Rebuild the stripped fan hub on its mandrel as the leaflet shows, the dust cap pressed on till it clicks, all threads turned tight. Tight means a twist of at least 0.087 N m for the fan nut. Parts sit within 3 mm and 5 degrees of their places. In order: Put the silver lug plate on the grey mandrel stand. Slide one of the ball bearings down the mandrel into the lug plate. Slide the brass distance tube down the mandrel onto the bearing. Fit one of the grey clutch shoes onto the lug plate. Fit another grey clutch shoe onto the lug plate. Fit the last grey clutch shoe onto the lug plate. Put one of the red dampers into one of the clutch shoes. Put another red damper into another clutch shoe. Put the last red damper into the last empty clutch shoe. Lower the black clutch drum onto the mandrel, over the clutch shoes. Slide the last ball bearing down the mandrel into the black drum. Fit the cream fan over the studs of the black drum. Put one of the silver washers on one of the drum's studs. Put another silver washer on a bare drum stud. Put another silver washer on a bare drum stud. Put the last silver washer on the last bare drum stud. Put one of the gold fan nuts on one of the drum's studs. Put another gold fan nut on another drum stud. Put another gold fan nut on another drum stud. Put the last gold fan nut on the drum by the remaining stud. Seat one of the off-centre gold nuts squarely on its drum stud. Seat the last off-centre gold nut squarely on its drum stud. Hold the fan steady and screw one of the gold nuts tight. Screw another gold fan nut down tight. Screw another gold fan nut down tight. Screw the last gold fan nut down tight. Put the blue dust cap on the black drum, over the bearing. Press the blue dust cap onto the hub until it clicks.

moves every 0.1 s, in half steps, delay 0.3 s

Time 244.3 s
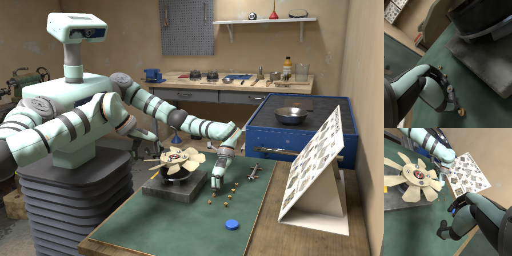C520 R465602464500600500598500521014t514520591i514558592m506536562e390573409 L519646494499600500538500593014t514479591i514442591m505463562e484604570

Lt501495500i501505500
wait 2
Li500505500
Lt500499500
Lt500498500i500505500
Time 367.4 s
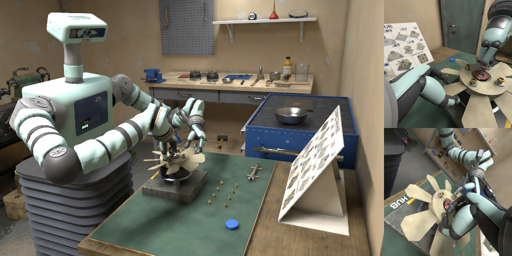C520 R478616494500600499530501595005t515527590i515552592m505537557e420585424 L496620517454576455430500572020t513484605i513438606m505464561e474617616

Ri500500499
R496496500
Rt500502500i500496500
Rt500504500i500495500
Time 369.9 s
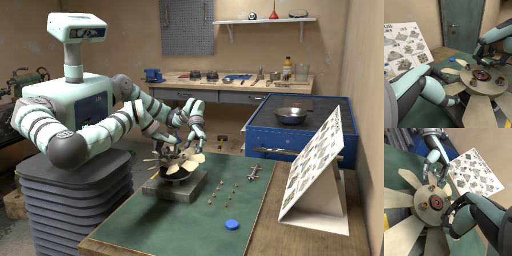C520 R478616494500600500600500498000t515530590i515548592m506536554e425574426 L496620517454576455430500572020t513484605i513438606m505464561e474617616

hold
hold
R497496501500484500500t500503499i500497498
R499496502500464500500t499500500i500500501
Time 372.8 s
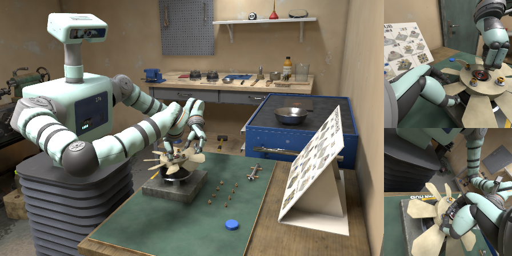C520 R478616495500600500482500598000t515529590i516548592m506537561e428584430 L496620517454576455430500572020t513484605i513438606m505464561e474618616

R498498496501590498500i501493497e456498464
R497498498501594498500t500506498m500500497
R497498498501594498500
R496498500501592498500e488484488
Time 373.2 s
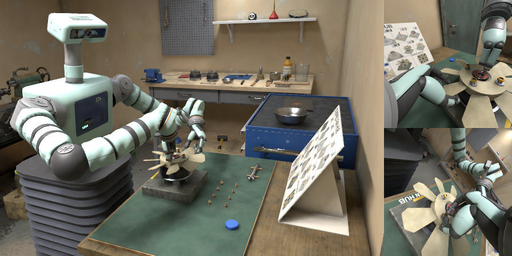C520 R479616495499600499525501597000t515530590i516548592m506537557e423584426 L496620517454576455430500572020t513484605i513438606m505464561e474618616

R496498500503592499500t501506497i501493496m500500498
R496498500503594499500
R496498500501594498500
R496498502500594500500m500501499
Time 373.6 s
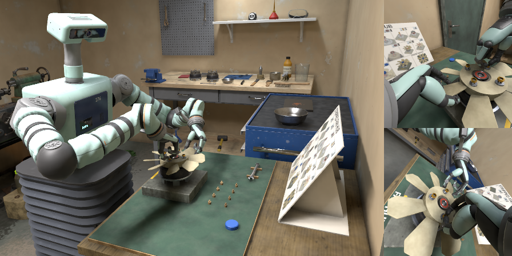C520 R478616495499600499582501557000t514530590i516548592m506537555e418580421 L496620517454576455430500572020t513484605i513438606m505464561e474618616

R496498502500592500500
R496496502498586499500
R497496501498554499500
R499496502498518499500
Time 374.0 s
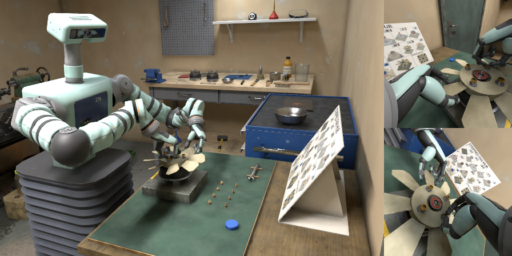C520 R478616494499600501599501489000t514530590i515548592m506537553e425573426 L496620517454576455430500572020t513484605i513438606m505464561e474618616

R497496501498504499500
hold
hold
R497496501500484500500t501504498i501495497
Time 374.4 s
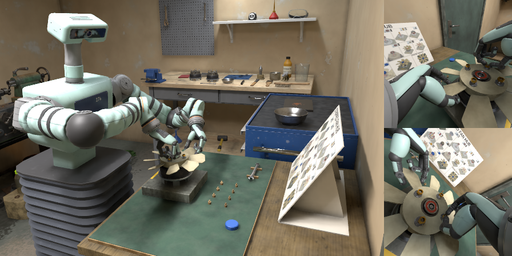C520 R478616494500600500591500458001t514529590i515548592m506538553e432565433 L496620517454576455430500572020t513484605i513438606m505464561e474618616

R497496501500464500500t500502499i500498499
R497498501500434500500t500499500i500501500
R497498501499408502500t500499500i500502500
R497498501500398500500t500497500i500502500
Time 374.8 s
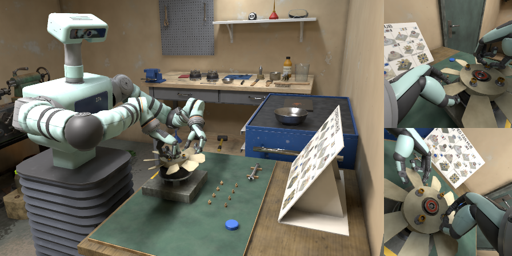C520 R478616494500600500594500466001t515529590i515548592m506538553e432566432 L496620517454576455430500572020t513484605i513438606m505464561e474618616

R498498499501396498500t500497500i500503500e450544467
R498498499501394498500t500498500
R499500502502394501500i500503500m500500501
R502498501502394501500i500501500m500499504e512526515
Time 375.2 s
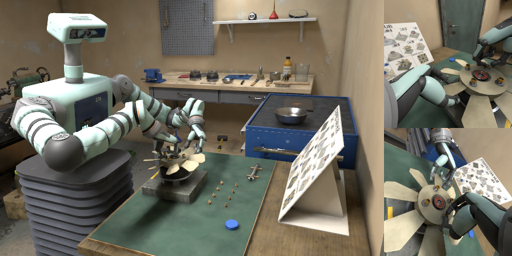C520 R478616495499600499594501534003t515528590i515550592m506538553e421576423 L496620517454576455430500572020t513484605i513438606m505464561e474618616

R501498503502394501500m500498506
R498498503502394501500m500499506
R498498503500402500500m500500505
R498496503500440500500m500501504
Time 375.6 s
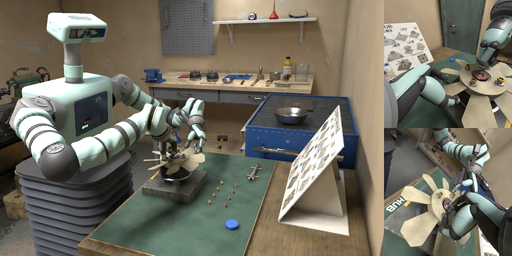C520 R478616494500600499540501592006t515526590i515552592m506537555e418582422 L496620517454576455430500572020t513484605i513438606m505464561e474617616

R496496502500478500500
hold
hold
R498498499
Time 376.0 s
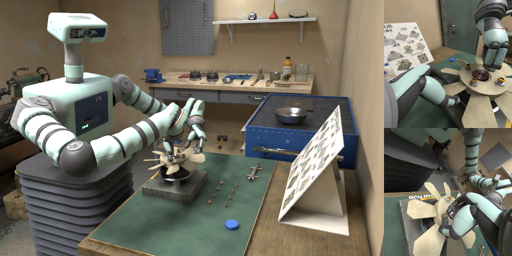C520 R478616495500600500484500599005t515526590i515552592m506537561e427584429 L496620517454576455430500572020t513484605i513438606m505464561e474617616

Rt500502500i500497500
Rt500505500i500495500
Ri500495500
Ri500494500
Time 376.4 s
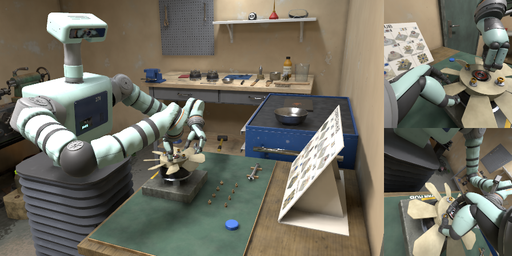C520 R478616495500600500483500599006t515526590i515552592m506537562e427583430 L496620517454576455430500572020t513484605i513438606m505464561e474617616

Rt500498500i500499499
Rt501501498i501497497m500500499
R498498499500502500500t501502498i501496497m500500497
R498498499500506500500t500504498i501495497
R497498498500516500500t500504499i501494498m500500497
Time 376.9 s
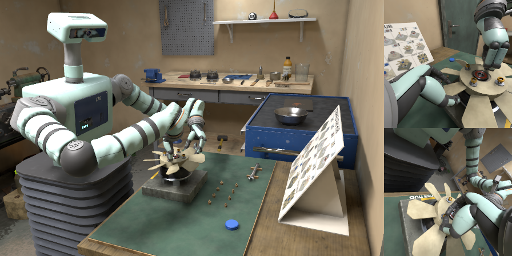C520 R478616495500600500483500599001t514529591i515548593m506537562e427583430 L496620517454576455430500572020t513484605i513438606m505464561e474617616

R497498498500548500500i501494497m500500497
R497498498500578500500t500505498i501493496
R497498498500588500500m500500497e460496466
R497498498500590500500
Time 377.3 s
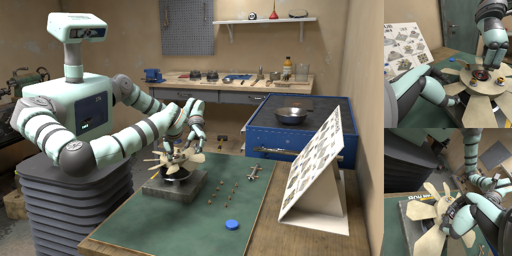C520 R478616495500600500490500599000t515530590i515548592m506537559e426583429 L496620517454576455430500572020t513484605i513438606m505464561e474617616

R497498498501592498500
R496498500501592498500t501505498m500500498e490480489
R496498500501592498500
R496498500501592498500
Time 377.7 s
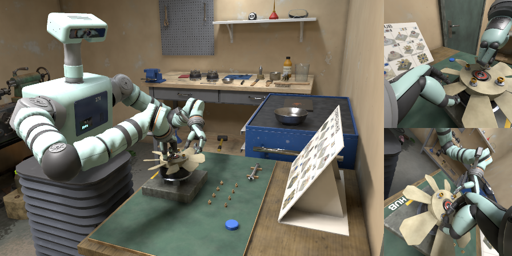C520 R478616495499600499551501586000t515530590i515548592m506537556e419581422 L496620517454576455430500572020t513484605i513438606m505464561e474618616

R494498501501592498500m500501498
R496498502501592498500
R496496502501592498500
R496496502500586500500
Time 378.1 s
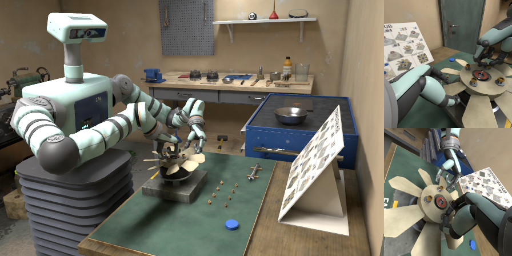C520 R478617494499600499595501533000t515530590i515548592m506537554e420576422 L496620517454576455430500572020t513484605i513438606m505464561e474618616

R496496502498552499500
R496496502498518499500
R497496501
hold
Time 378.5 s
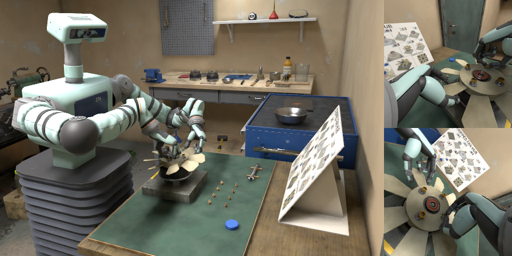C520 R478617494499600501594501465001t515530590i515548592m506538552e431566431 L496620517454576455430500572020t513484605i513438606m505464561e474617616

R497496501498498499500t500504498i501495498
R499496502498484499500t500501499i500498499
R499496502500466500500t500499500i500501500
R497498501500436500500t500499500i500502500
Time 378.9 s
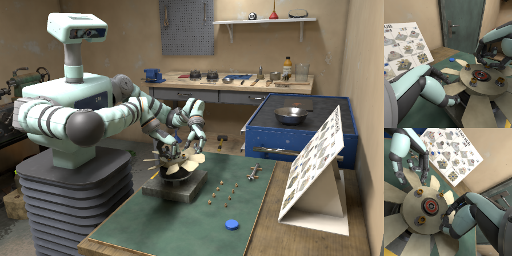C520 R478616494500600500591500458001t515529590i515548592m506538552e433564433 L496620517454576455430500572020t513484605i513438606m505464561e474618616

R497498501500408500500t500498500i500503500
R498498499500396500500i499504500m500500501
R499498497500392500500m500499502e450542467
R500498500500392500500m500499505
